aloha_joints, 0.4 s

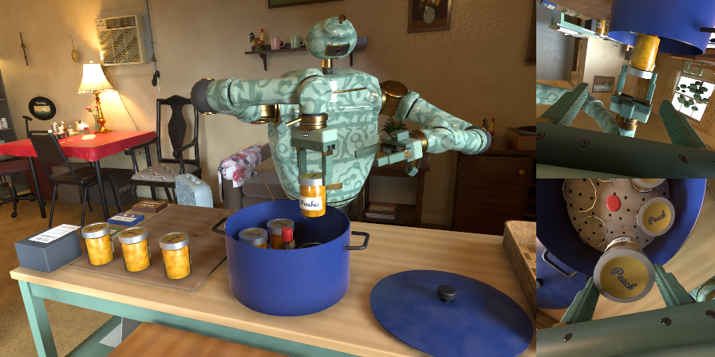R joints 115 39 -96 97 138 -111 -23, 513 -186 1023, 0 1 -100, -89 -45 0, 70. L joints 65 42 -62 115 120 -36 -34, 461 -18 1044, 9 -98 -17, 100 9 1, 96. Torso joints 277. Base. Camera 1352 -452 1282, -94 17 -28, 19 98 -5
[1.132, 0.728, -1.074, 2.010, 2.090, -0.622, -0.587, 0.88, 1.999, 0.682, -1.681, 1.700, 2.407, -1.936, -0.399, 0.64, 0.277, 0.000, 0.000, 0.000]

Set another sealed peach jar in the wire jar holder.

[1.131, 0.728, -1.074, 2.010, 2.091, -0.621, -0.589, 0.88, 1.874, 0.694, -1.680, 1.731, 2.254, -1.842, -0.430, 0.53, 0.278, 0.000, 0.000, 0.000]
